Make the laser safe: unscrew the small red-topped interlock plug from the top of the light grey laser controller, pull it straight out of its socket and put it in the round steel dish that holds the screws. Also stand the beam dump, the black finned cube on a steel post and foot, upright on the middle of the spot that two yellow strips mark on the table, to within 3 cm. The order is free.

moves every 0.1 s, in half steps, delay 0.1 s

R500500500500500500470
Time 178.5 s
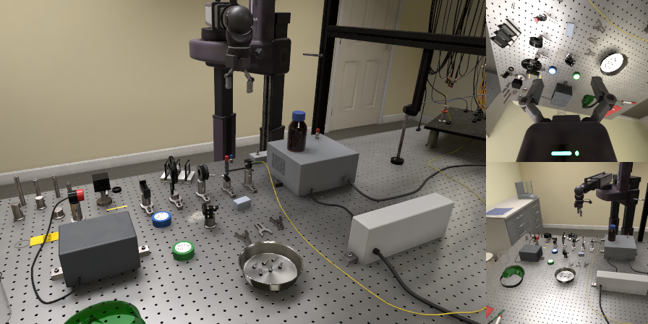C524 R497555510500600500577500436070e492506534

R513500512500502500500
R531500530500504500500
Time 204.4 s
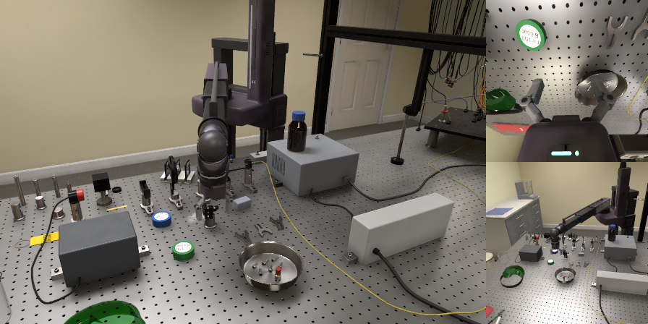C524 R480623446500600499590500544069e478574471

R411500559
R411500561
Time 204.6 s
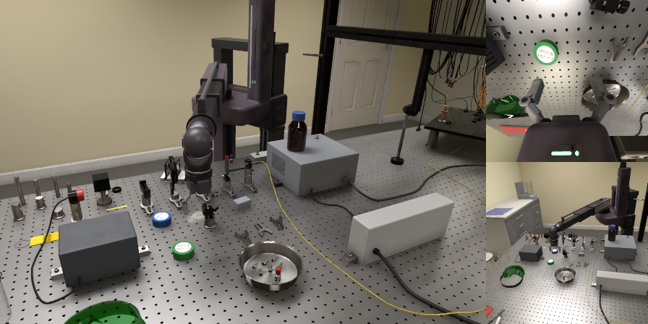C524 R470623453500600500590500544069e469574477

R411500561
R409500560
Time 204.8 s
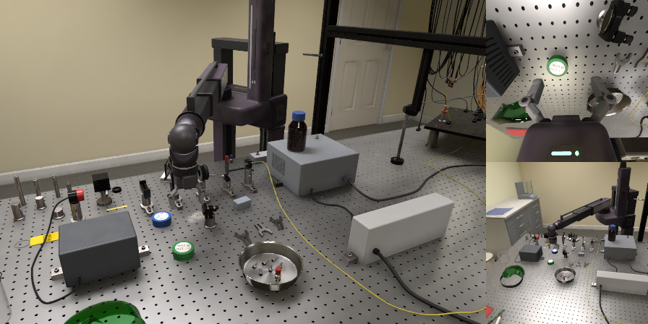C524 R460623459500600500590500544069e461574484

R409500560
R411500559
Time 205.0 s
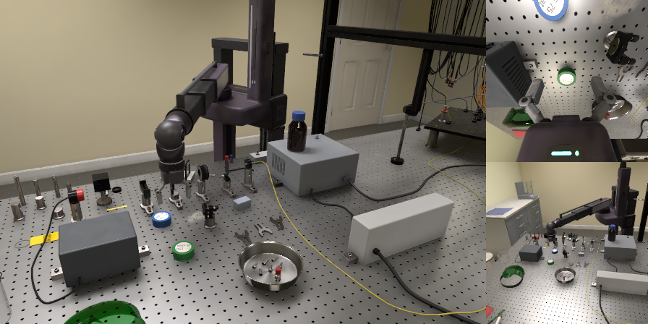C524 R450623466500600500590500544069e452574490

R413500560
R411500561
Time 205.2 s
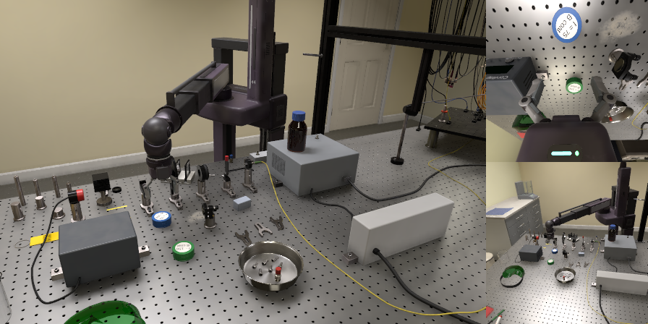C524 R441623472500600500590500544069e443574497

R411500561
R411500561
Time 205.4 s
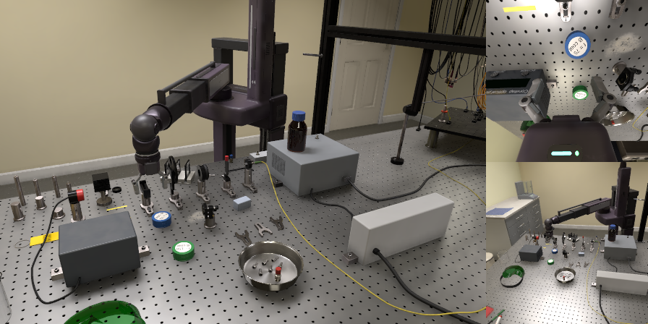C524 R431623479500600500590500544069e435574503

R411500559
R411500559
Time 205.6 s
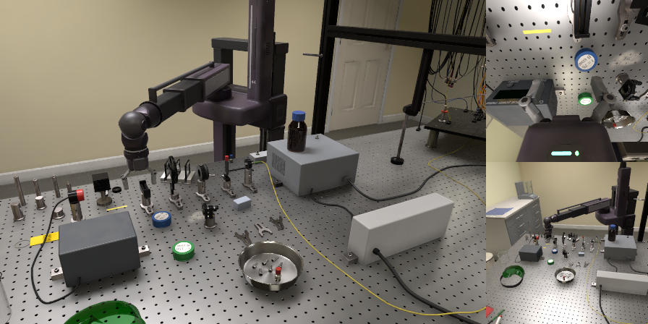C524 R421623486500600500590500544069e426574509

R411500559
R411500561
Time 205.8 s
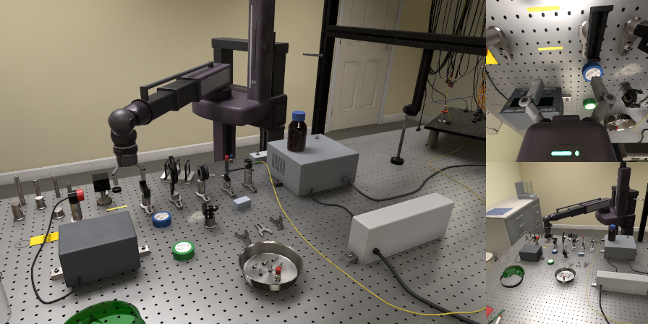C524 R411623492500600500590500544069e418574516

R411500561
R411500559
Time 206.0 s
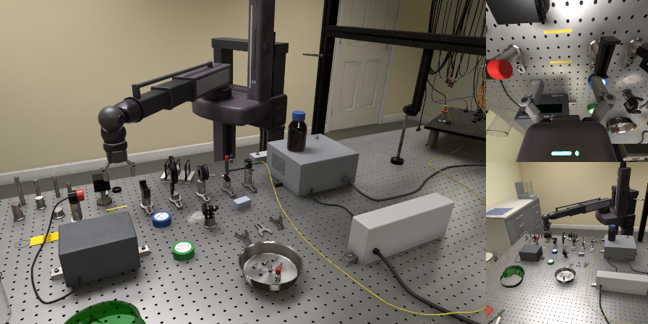C524 R402623499500600500590500544069e410574522

R423500553
R435500543
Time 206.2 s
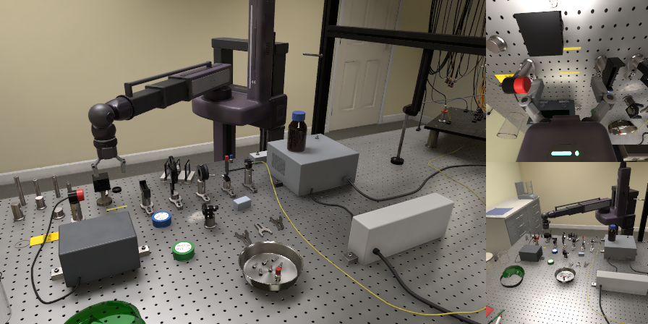C524 R390623507500600500590500544069e398574530

R456500530
R471500518
